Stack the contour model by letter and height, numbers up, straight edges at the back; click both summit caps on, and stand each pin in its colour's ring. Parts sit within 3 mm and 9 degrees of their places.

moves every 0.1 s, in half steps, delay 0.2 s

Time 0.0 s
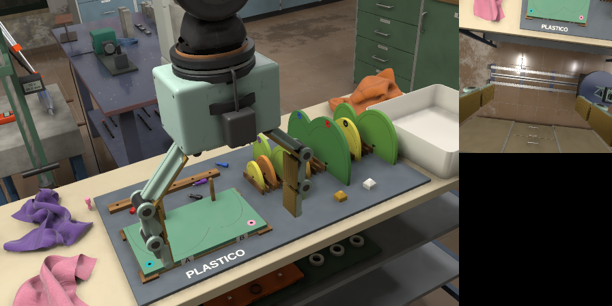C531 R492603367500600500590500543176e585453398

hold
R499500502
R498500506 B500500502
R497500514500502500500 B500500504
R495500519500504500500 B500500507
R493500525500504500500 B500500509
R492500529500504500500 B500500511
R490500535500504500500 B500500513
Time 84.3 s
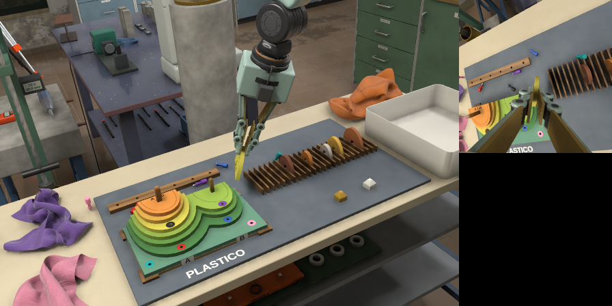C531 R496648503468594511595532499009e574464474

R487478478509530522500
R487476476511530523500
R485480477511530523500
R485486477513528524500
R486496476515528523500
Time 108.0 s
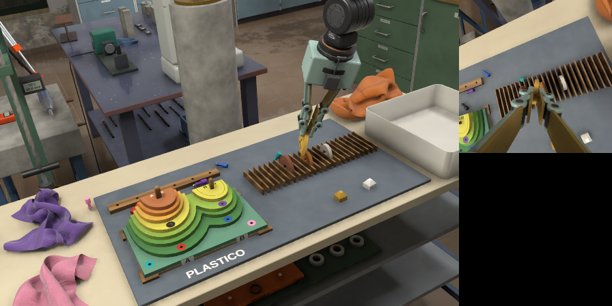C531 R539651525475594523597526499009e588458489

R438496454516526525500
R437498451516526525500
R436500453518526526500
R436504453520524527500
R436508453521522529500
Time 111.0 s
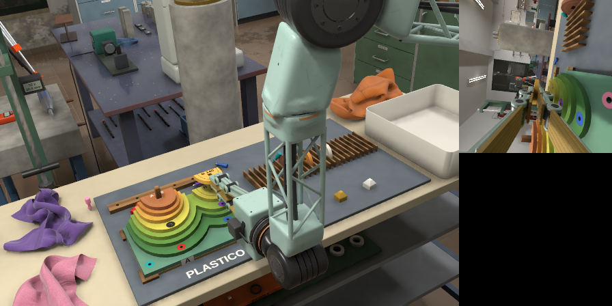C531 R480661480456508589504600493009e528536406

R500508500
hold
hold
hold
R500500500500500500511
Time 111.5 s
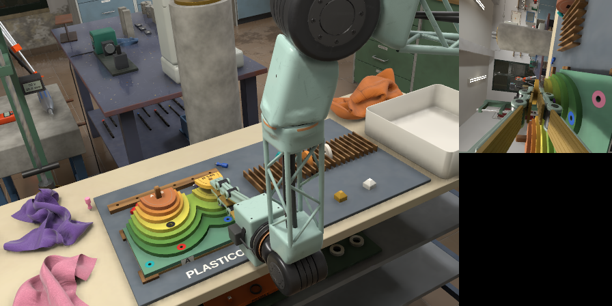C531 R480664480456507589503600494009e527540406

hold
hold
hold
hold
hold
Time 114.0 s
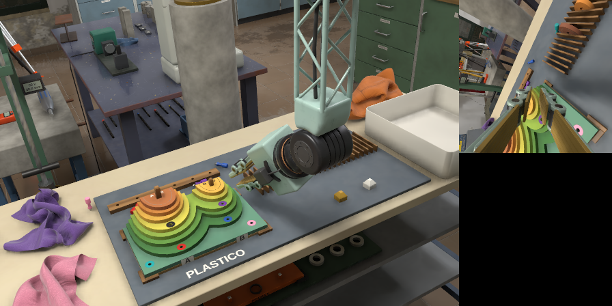C531 R495660486455563563556575465020e546489432

R532500540478474473500
R532498540479472475500
R532498541479470475500
R532498540481470476500
R532500540483468477500
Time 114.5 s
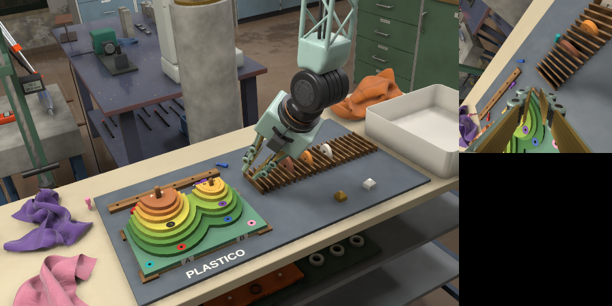C531 R503660495460582542578554469020e559475456

R531500539485468477500
R531498539487466478500
R531498539489466479500
R529498538490466481500
R527500536490466479500
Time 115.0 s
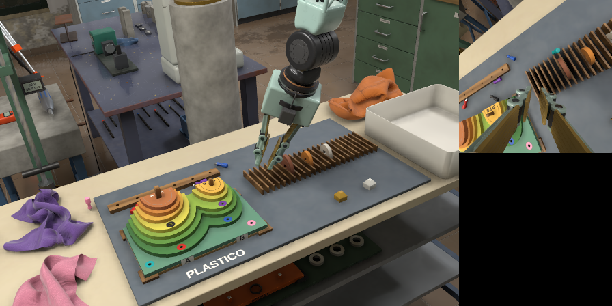C531 R511660505470593520594533488020e570468475

R528500534492466480500
R528500534494466481500
R526500533495466479500
R526500533497466480500
R525502530497468480500
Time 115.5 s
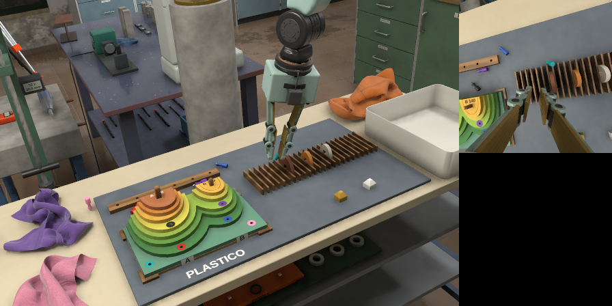C531 R519659514482598506597516516020e576468487

R525506526498472482500
R518510521499478485500
R510514512501486492500
R502510505501494496500
hold
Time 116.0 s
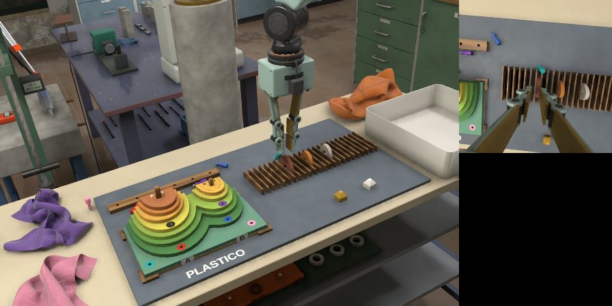C531 R525660521498600499591502542020e576472493

hold
hold
R500506500
R500516500
R500526500
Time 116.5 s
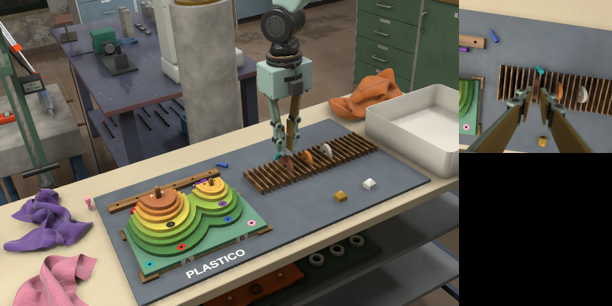C531 R526662522500600500590500544020e575473494

R500530500
R502526501
R502518501
R500508500
hold
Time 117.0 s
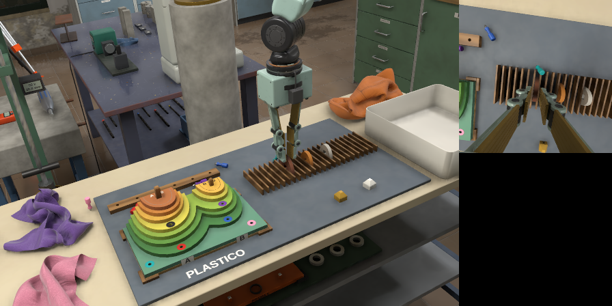C531 R526668522500600500590500544020e572478495

hold
R500500500500500500480
hold
hold
hold
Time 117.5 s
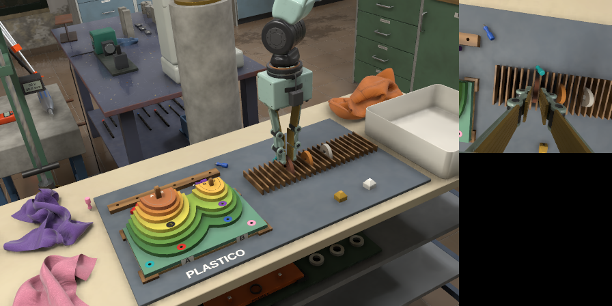C531 R526669522500600500590500544019e572478496

hold
hold
R500492500
R500478500
R494462494501504503500
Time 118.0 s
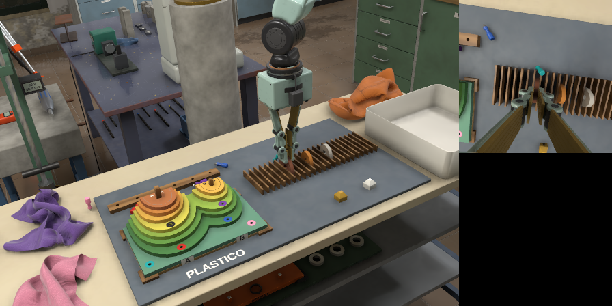C531 R526669522500600500590500544009e572478496

R483452488502510507500
R470454478503516514500
R460464470503524520500
R453474466504526525500
R449480460505528527500
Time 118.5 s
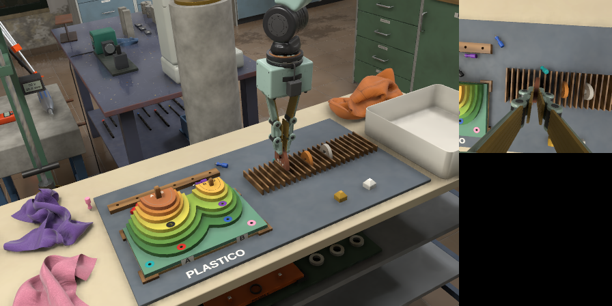C531 R521659519493600503593506537009e576471491

R446478461507530528500
R446478461509530529500
R444478460509528529500
R441476457509528527500
R440474455510528525500
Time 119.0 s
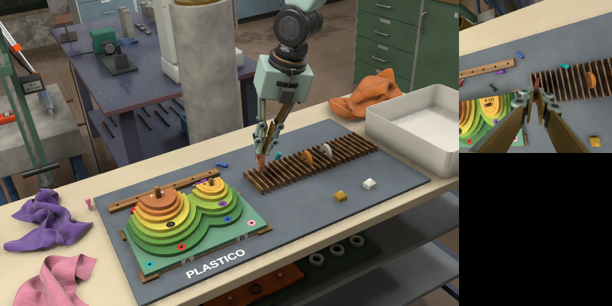C531 R509654509472595513596527512009e576465480

R441476457512528526500
R441476457513528528500
R439478457515526529500
R439482457517526530500
R439486457517526530500
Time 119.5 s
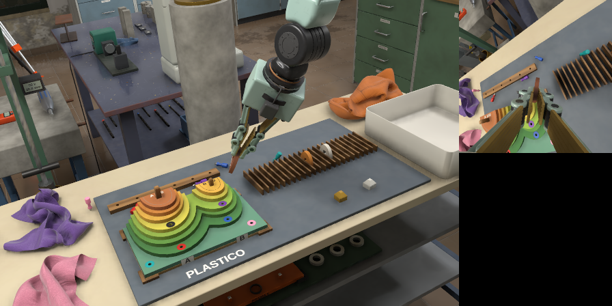C531 R493647498456585531587548492009e570464464

R438494454519524530500
R438502454519524528500
R438506454521524529500
R437508456521524531500
R442508455521522531500
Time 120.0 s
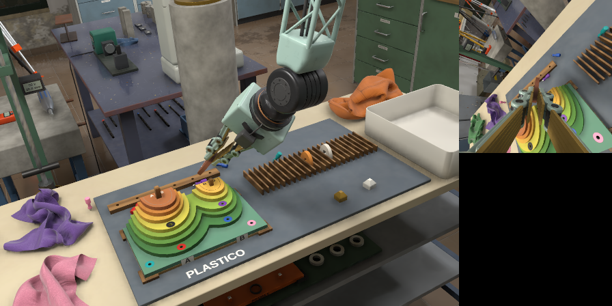C531 R478645487447567552570569483009e558474443

R444508456521522531500
R445506459520520533500
R446506461520520533500
R448506462517520534500
R450506461517520534500
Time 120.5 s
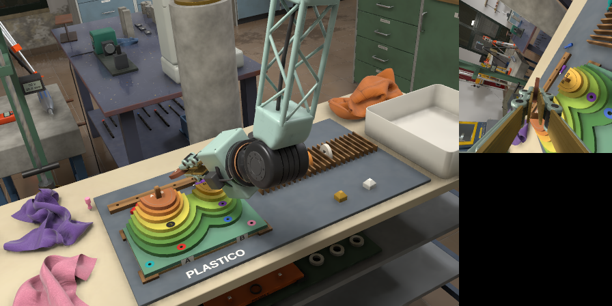C531 R463646476445543572546587483009e544494420

R454506464517518534500
R455508466517518534500
R460510470514516533500
R467516475511512529500
R477522481507508522500
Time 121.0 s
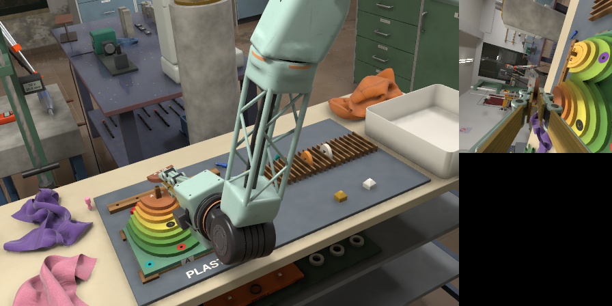C531 R452647467452518586517598489009e534519404

R487522489506502513500
R495516496
R499508502
hold
hold
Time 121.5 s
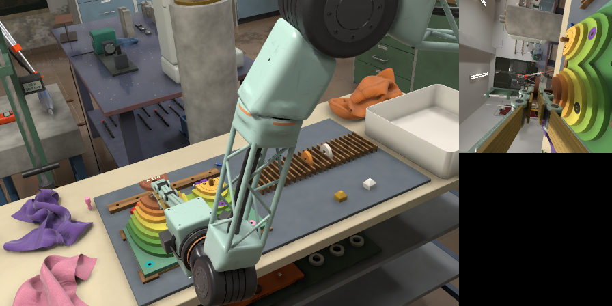C531 R448651464455507589503600494009e530536398

R498500499
R498500499500502500500
hold
R500504500
R501510498
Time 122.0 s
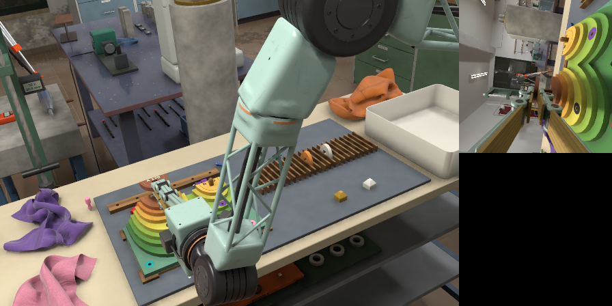C531 R448652464456507589503600493009e530536398

R501518498
R501522498
R500522500
R501520498
hold
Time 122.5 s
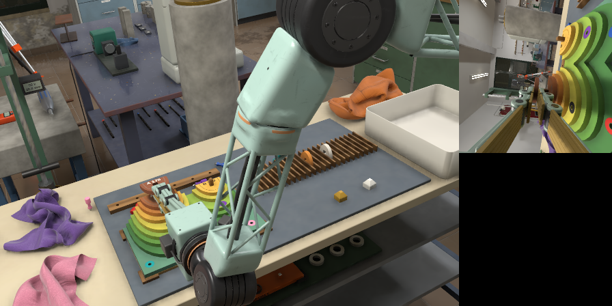C531 R448654464456506590503600494009e529539397

hold
hold
R499500497497500501511
hold
hold
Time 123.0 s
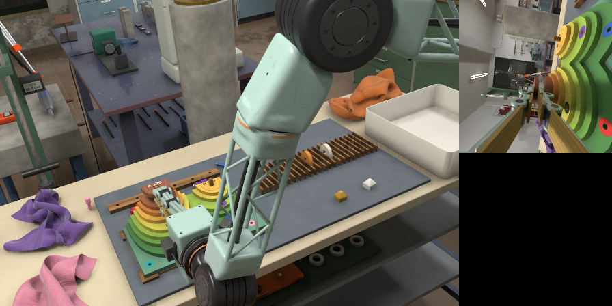C531 R448656464456507590503600494009e529541398

hold
R500502500499500497500
R500500500495500496500
R500500500489500494500
R503498499484500492500
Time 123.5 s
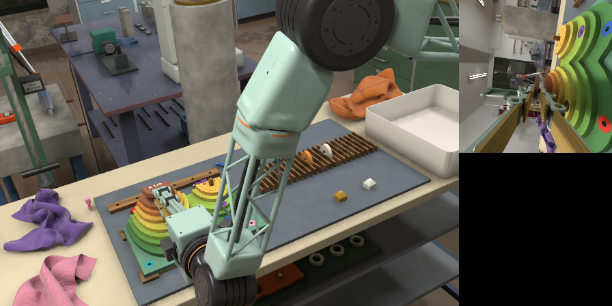C531 R448656463456508589503600492020e529540397

R504498495482500491500
R506496489484500492500
R511494483488500493500
R518486475494498494500
R524484481497494490500
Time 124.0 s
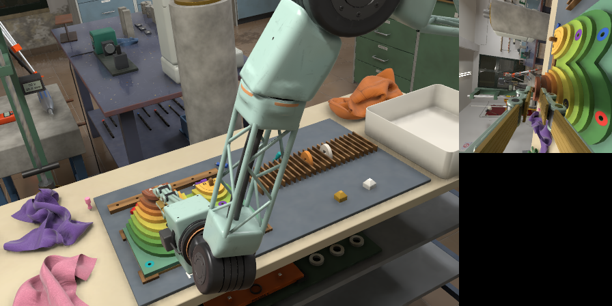C531 R449656462457522587510598480020e531530398

R531484496495490483500
R538490518494486476500
R546498532491482471500
R549506541490480469500
R552506544489480466500
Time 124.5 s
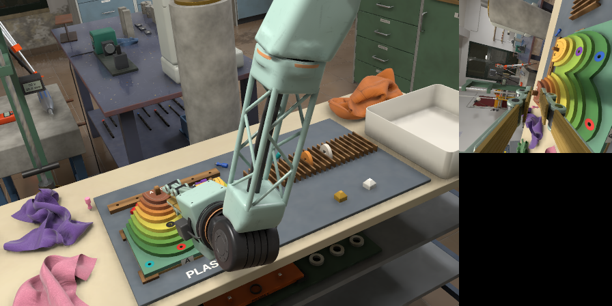C531 R457653461452531582525594478020e536517399

R552506544486480467500
R553506547484480467500
R558506551484480467500
R560506552484480469500
R562506550482478468500
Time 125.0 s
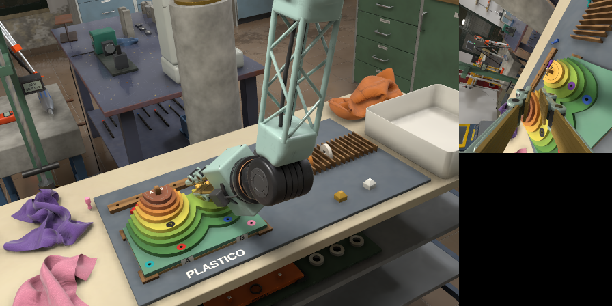C531 R470654472449552568554581478020e542498415

R564508553482478468500
R565506556481478470500
R565508556481476470500
R568506559481476472500
R572506560481476472500
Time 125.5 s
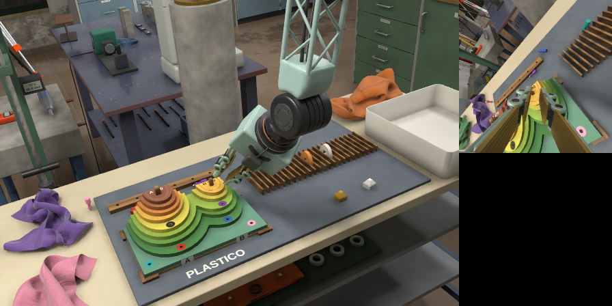C531 R486656485453573550577562482020e552481438

R572508560481474472500
R572508560482472472500
R572508560484472473500
R572506560484472473500
R571506562486472476500
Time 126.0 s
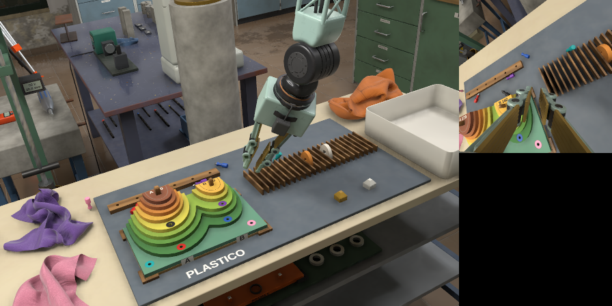C531 R505658500463589529592540495020e565470464

R569506561486472476500
R570508560488470474500
R569508557490470475500
R569510555492470476500
R569512555492470476500
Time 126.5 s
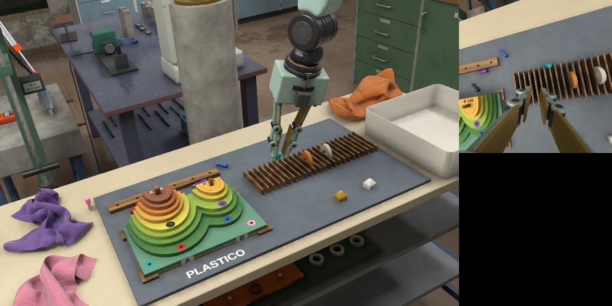C531 R523659515479597510597519517020e577467485

R562510552494470476500
R554512545495474479500
R541514534498480482500
R523516523500488489500
R509512510500494494500
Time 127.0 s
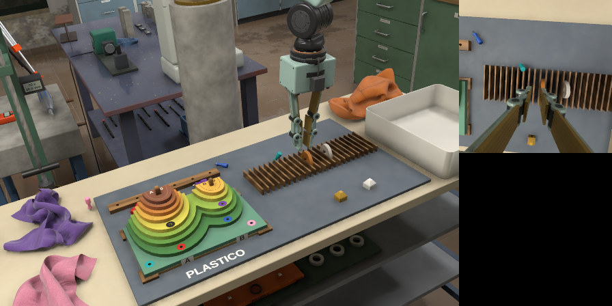C531 R539662528496600500591504541020e582469499

R503506503501498496500
hold
R498500499
hold
hold
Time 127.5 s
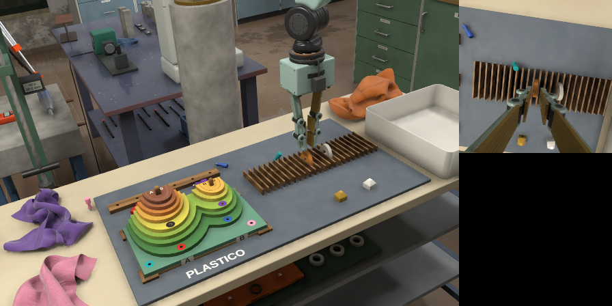C531 R541664530500600500589500545020e582472502

R500506500
R500514500
R500524500
R500528500
R500526500
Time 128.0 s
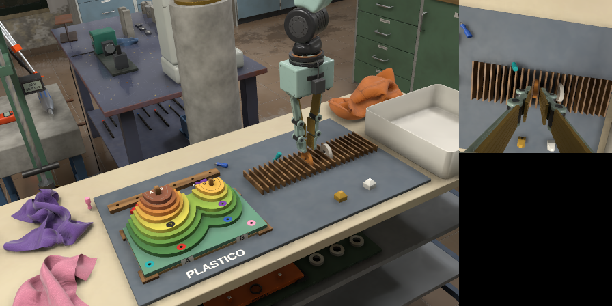C531 R541666530500600500590500545020e581473502

R500520500
hold
R500502500
hold
R500500500500500500480
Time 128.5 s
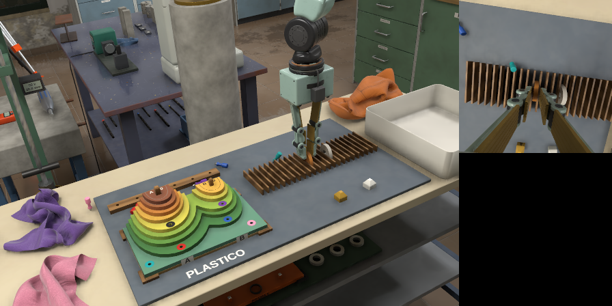C531 R541671530500600500590500545020e578477504

hold
hold
hold
hold
hold
R500498500
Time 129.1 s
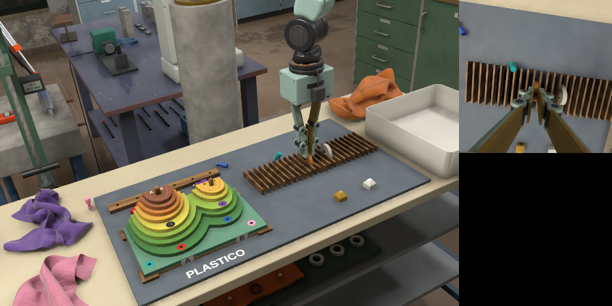C531 R541671530500600500590500545009e578477504

R500486500
R498470499501502503500
R492458493502508505500
R482456485503514510500
R470466478503522514500
R465478472504528518500
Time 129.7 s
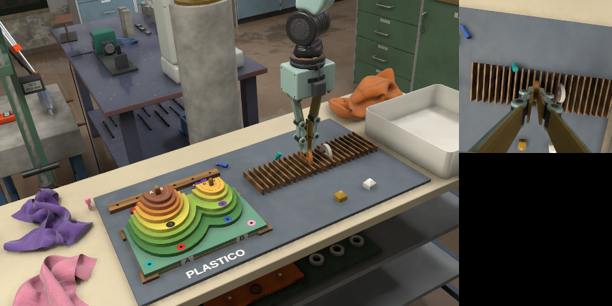C531 R541666529498600501591501542009e581473502

R461488473507532522500
R460490470509534522500
R459488468509534522500
R457490467509532522500
R457488467509532522500
